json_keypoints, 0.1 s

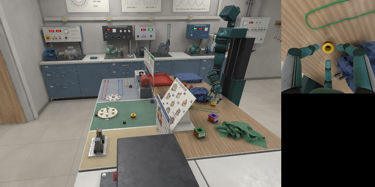R 194 223 59, 0 0 -100, 34 -94 0, 57, tips 0 -37 152, 32 18 153, -32 18 153. Base. Camera 1030 1432 752, -12 -90 -42, -99 13 -1
{"arm": {"points": [194.4, 222.9, 178.6, 181.3, 259.7, 58.7, 207.6, 186.9, 58.5], "thumb": [0.0, -37.3, 152.1], "index": [32.0, 18.5, 152.5], "middle": [-31.8, 18.4, 152.8]}, "base": [0.0, 0.0, 0.000]}

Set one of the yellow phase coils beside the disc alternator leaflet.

{"arm": {"points": [194.0, 222.5, 155.6, 182.7, 255.2, 35.6, 206.2, 190.4, 35.5], "thumb": [0.0, -33.2, 152.1], "index": [28.1, 15.5, 152.5], "middle": [-26.9, 15.4, 152.8]}}
